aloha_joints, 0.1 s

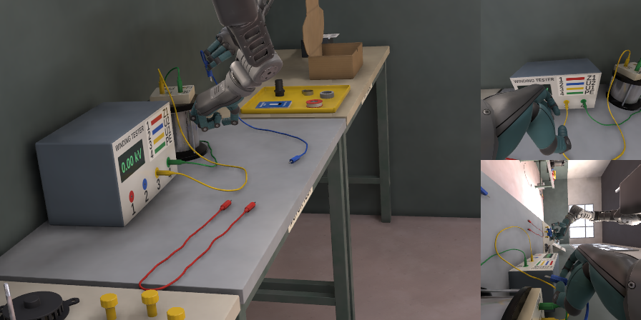R joints 30 71 -98 123 -150 -20 123, 255 -104 1007, 65 51 -56, -45 86 26, 2, tips 18 34 106, 19 57 108, 7 45 63, -10 43 56. L joints -38 70 -57 130 -64 -52 145, 132 201 944, 14 -45 -88, -96 -29 -1, 12, tips 18 -27 107, 17 -66 108, 7 -44 74, -10 -40 66. Torso joints 574. Base. Camera -438 1814 1422, 29 -90 -31, -96 -28 -9
[-0.659, 1.222, -0.987, 2.267, -1.125, -0.907, 2.535, 0.13, 0.018, -0.027, 0.107, 0.017, -0.066, 0.108, 0.007, -0.044, 0.074, -0.010, -0.040, 0.066, 0.526, 1.247, -1.715, 2.144, -2.626, -0.342, 2.154, 0.02, 0.018, 0.034, 0.106, 0.019, 0.057, 0.108, 0.007, 0.045, 0.063, -0.010, 0.043, 0.056, 0.574, 0.000, 0.000, 0.000]

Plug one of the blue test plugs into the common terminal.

[-0.660, 1.222, -0.987, 2.267, -1.125, -0.907, 2.536, 0.13, 0.018, -0.028, 0.107, 0.017, -0.066, 0.107, 0.007, -0.044, 0.074, -0.010, -0.040, 0.067, 0.822, 1.216, -1.880, 2.086, -2.857, -0.347, 2.391, 0.00, 0.019, 0.040, 0.103, 0.020, 0.051, 0.105, 0.007, 0.045, 0.063, -0.010, 0.042, 0.056, 0.574, 0.000, 0.000, 0.000]
